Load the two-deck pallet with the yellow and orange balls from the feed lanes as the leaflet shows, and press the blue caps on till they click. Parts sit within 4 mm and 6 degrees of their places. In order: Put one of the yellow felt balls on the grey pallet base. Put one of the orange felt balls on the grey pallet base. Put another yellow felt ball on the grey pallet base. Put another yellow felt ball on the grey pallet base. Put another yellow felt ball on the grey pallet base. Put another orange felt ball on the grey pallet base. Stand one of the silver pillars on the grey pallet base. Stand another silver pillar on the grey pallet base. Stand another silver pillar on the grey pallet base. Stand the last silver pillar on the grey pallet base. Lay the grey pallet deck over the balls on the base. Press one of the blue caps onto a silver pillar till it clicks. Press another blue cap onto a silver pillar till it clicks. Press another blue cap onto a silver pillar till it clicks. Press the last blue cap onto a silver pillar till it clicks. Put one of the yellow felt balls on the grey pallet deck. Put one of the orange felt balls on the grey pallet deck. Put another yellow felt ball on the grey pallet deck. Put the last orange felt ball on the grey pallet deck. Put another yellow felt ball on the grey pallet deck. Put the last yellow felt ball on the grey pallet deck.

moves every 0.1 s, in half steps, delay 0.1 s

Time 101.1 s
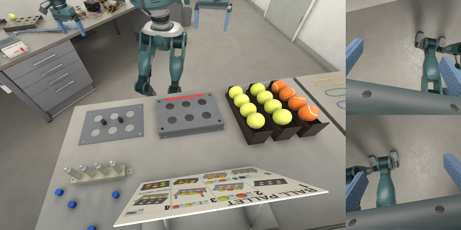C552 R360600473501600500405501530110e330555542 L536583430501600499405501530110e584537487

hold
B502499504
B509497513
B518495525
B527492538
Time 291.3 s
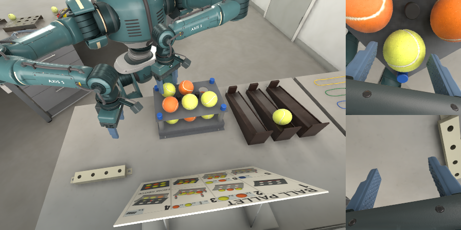C552 R445619331486599501496500400070e378558343 L490617380500600499433500426074e553558418

L577454481497510495500
L596474477494514495500e543484545
L606488473493516493500e543488548
L604496472492518491500
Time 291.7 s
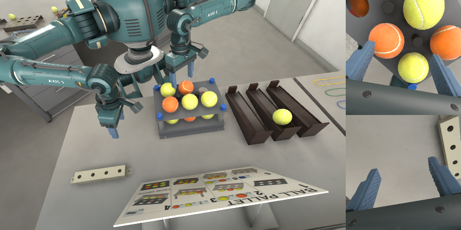C552 R445619331486599501496500400070e378557343 L507608376504600495427499432080e560552426

L606498471492518491500
L604500472490518492500
L606500473490518492500
L606500473490518492500
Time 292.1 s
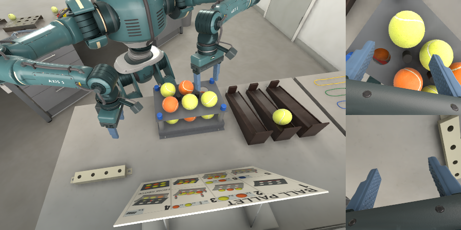C552 R445619331486599501496500400070e378557343 L530608369509599487418500443080e568553436

L604500472490518492500
L603500473490518492500e518506534
L604498472488518494500e515504529
L602498471489518495500e513508525
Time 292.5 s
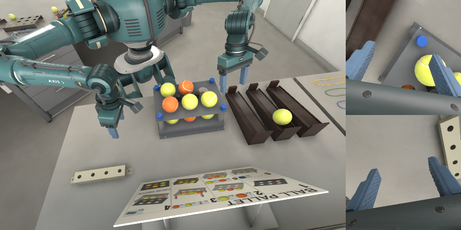C552 R445619331486599501496500400070e378557343 L554608364511597479411500455080e574555444

L603500473489518495500e510512518
L604500472489518495500e507514514
L604500472487518495500e506516508
L602504471487520495500e502518503
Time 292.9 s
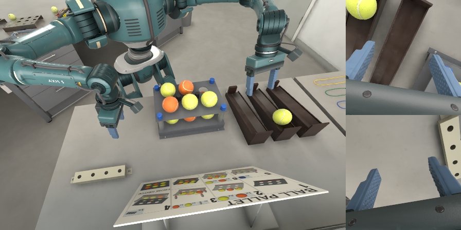C552 R445619331486599501496500400070e378557343 L577607358511595470405500467080e576558449

L598512474488520496500e498516494
L591532474489518498500e494526485
L578552476489516498500
L554564483491512497500
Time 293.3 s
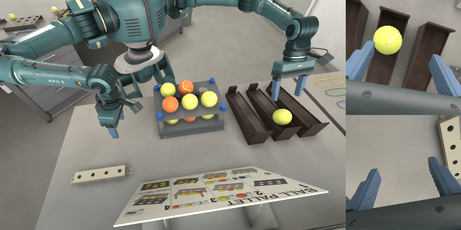C552 R445619331486599501496500400070e379557342 L598612352508592461402500481080e575562447

L529566490
L511550495497502499500
L502532496
L499514498
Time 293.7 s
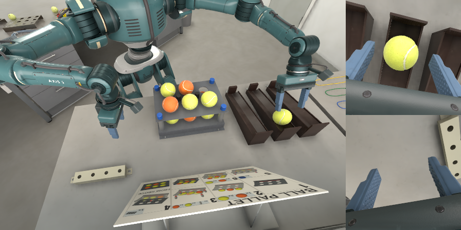C552 R445619331486599501496500400070e378557343 L604625351507590457401500486080e574570444

hold
L500500500
hold
L499502498
L499514498
L499528498500502500500
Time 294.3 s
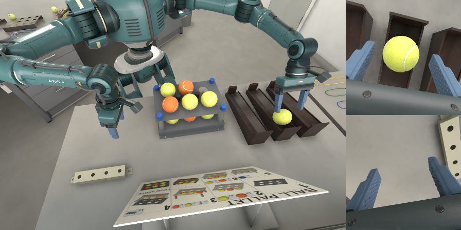C552 R445619331486599501496500400070e379557343 L604626350507590457401500486080e574571444

L501546497
L501558497
L499550498
L500532500
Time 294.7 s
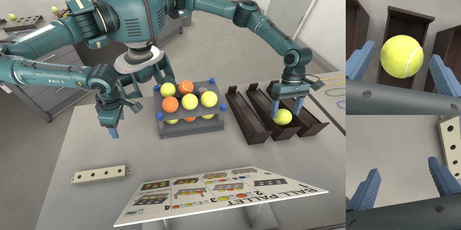C552 R445619331486599501496500400070e379557343 L604635350506590457401500486080e572576442

L501514502
L500504500
hold
L500500500500500500475
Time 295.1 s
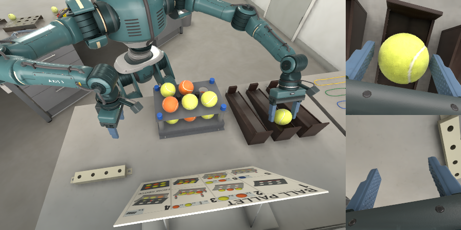C552 R445619331486599501496500400070e379557343 L604640350506590457401500486080e571578442

hold
hold
hold
hold
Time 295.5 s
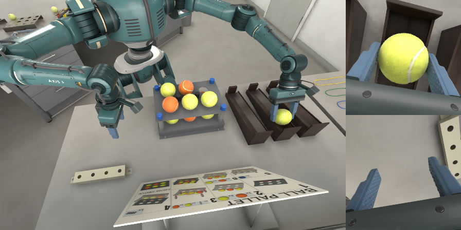C552 R445619331486599501496500400070e379557343 L604640350506590457401500486063e571578441

hold
L500498500
L500486500
L500470500
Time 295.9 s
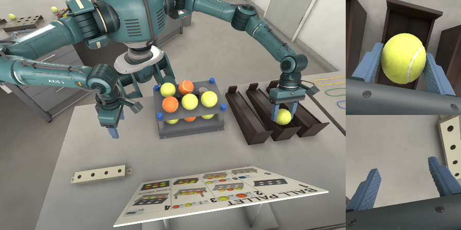C552 R445619331486599501496500400070e379557343 L604639350506590457401500486057e571578442

L500452500e508472504
L498442501e509466506
L483446507502502499500e512470518
L463462516503506501500e517476532
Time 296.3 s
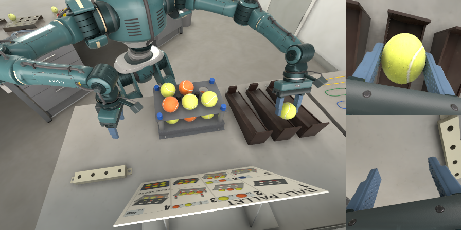C552 R445619331486599501496500400070e379557342 L604629350506590457401501486056e573573443

L436472530508514502500
L415476542516522501500
L404480547517526500500
L400486549519528499500
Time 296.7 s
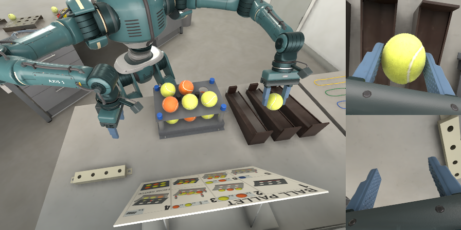C552 R445619331486599501496500400070e379558343 L588622357502593464400501499056e577568450

L399486548519530499500e506478513
L399486548520530498500
L399486550520530498500
L399486550519530496500
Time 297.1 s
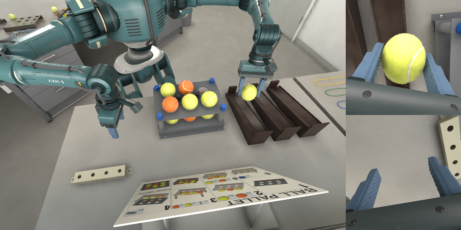C552 R445619331486599501496500400070e379557342 L566619368497597478402502521056e578564454

L399484548518530495500
L399486548518530495500e490480475
L402488548518530495500e488478472
L408492546517526493500e486480469
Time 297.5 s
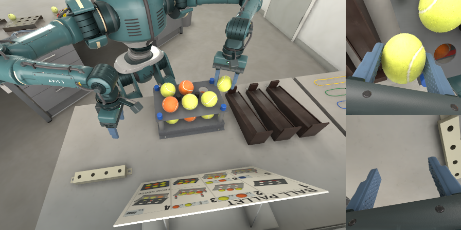C552 R445619331486599501496500400070e379557342 L544616378498600491409502542056e577560452

L420500538513520494500
L439510528508512497500
L466528514
L488542504
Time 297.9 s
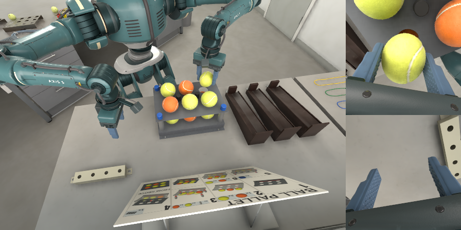C552 R445619331486599501496500400070e378558343 L529617385501600499415501553056e574558445

L498538501
L500528500
L500516500
hold
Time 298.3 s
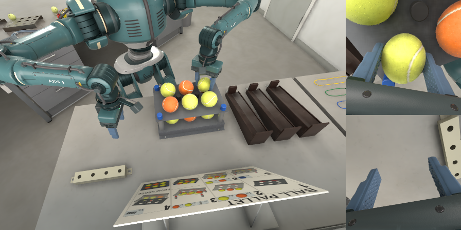C552 R445619331486599501496500400070e378558343 L528625386501600499415501553056e574562444

hold
hold
L500498500500500500517
hold
hold
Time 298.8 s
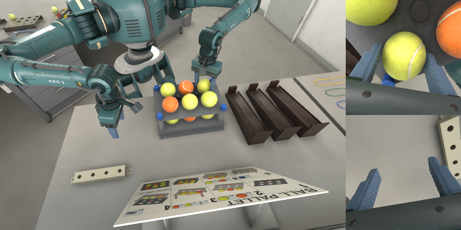C552 R445619331486599501496500400070e378558343 L528625386501600499415501553065e574562444

hold
L500494500
L500482500
L500470500
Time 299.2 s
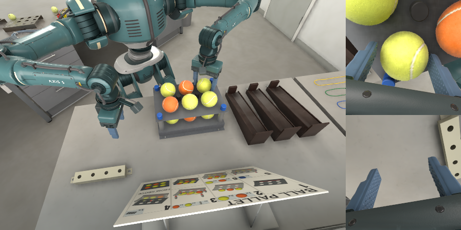C552 R445619331486599501496500400070e378558343 L528624386501600499415501553073e574562444

L503458501
L516452506
L538452513
L558454521500500500517e518474551
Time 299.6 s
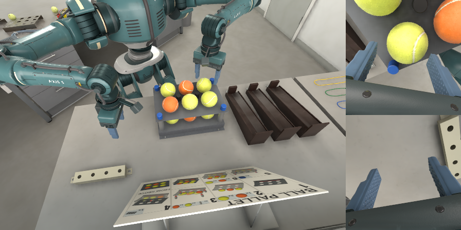C552 R445619331486599501496500400070e378558343 L531615387501600499415501553073e575558446

L574454527
L582456531
L585458531
L580462528
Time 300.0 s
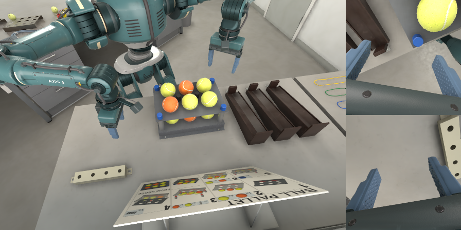C552 R445619331486599501496500400070e378558343 L547605393500600499415501553090e579554459

L567468524
L549476518
L532484512
L519492506
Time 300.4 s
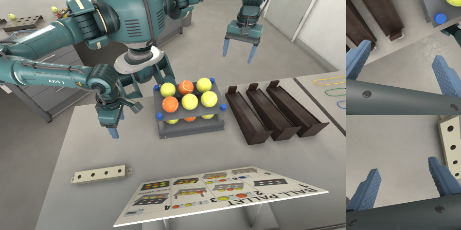C552 R445619331486599501496500400070e378558343 L560598398500600499415501553090e581554469

hold
hold
hold
hold
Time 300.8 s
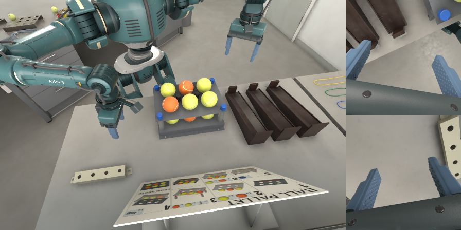C552 R445619331486599501496500400070e378558343 L562597398500600499415501553090e581553470

hold
hold
hold
hold
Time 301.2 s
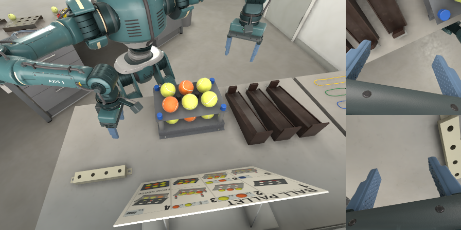C552 R445619331486599501496500400070e378558343 L562598398501600499415501553090e581553470

hold
hold
hold
hold
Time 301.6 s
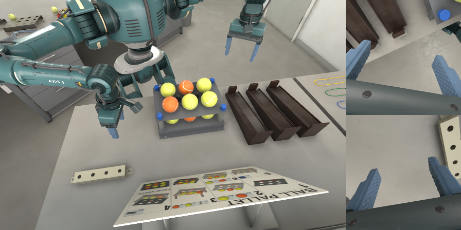C552 R445619331486599501496500400070e378558343 L562598398501600499415501553090e581553470

done
